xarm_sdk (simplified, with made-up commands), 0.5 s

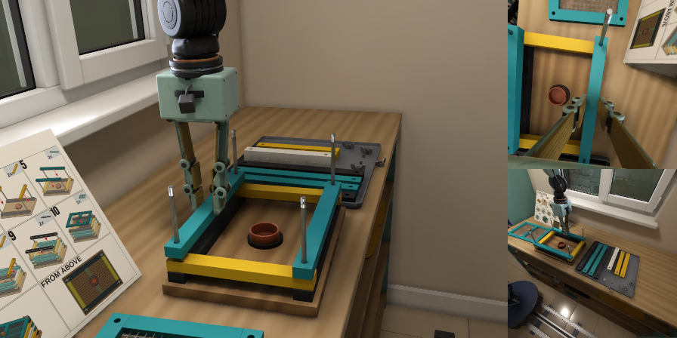R 723 -37 106, 1 0 -100, 85 53 1, 29. Base. Camera 31 433 492, 71 -60 -37, -66 -75 -5
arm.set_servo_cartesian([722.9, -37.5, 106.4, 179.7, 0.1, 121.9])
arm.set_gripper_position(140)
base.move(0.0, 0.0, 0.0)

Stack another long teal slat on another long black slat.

arm.set_servo_cartesian([723.0, -37.4, 98.3, 180.0, 0.1, 121.9])
arm.set_gripper_position(212)
